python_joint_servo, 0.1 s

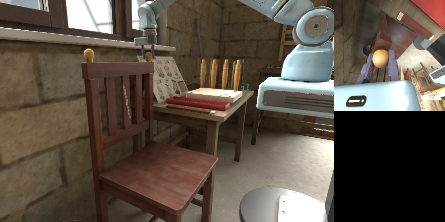R joints -2 53 4 65 -29 78 -145, 700 32 903, -5 -6 -100, -76 -65 8, 31. Torso joints 484. Camera 115 872 892, 49 -83 -25, -86 -51 1
arm.servo_j([-0.032, 0.921, 0.069, 1.131, -0.501, 1.356, -2.532])
arm.gripper.move(0.031)
torso.move(0.484)

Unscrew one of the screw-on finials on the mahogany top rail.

arm.servo_j([-0.036, 0.915, 0.051, 1.140, -0.486, 1.355, -2.504])
arm.gripper.move(0.043)
